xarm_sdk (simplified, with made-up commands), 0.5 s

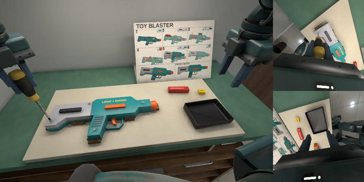R 317 -392 222, 0 -1 -100, -98 21 0, 52. L 463 173 227, -1 0 -100, 52 -86 -1, 29. Base. Head -19 43. Camera 108 -27 459, 69 -24 -68, -33 -95 0
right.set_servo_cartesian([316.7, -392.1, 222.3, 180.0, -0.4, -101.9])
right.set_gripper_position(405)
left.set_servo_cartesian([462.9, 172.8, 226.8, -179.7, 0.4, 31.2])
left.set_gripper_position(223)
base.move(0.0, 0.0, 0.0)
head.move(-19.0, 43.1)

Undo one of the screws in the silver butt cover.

right.set_servo_cartesian([316.5, -392.0, 222.3, 180.0, -0.4, -101.9])
left.set_servo_cartesian([459.4, 171.0, 226.7, -179.3, 0.6, -36.2])
left.set_gripper_position(3)
base.move(-0.2, 0.1, 0.0)
